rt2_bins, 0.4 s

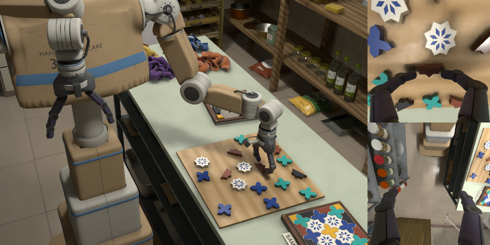R 401 -83 1239, 0 0 -100, 0 100 0, 126, tips 0 -74 146, 0 74 147. L 323 534 823, 0 0 -100, -100 9 0, 46, tips 0 31 130, 0 -31 131. Base. Camera 1271 -207 1843, -74 34 -58, 41 91 0

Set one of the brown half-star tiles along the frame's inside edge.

0 128 128 128 128 128 128 0 128 128 128 128 128 128 127 128 124 128 128 128 189 128 123 128 128 133 128 128 128 128
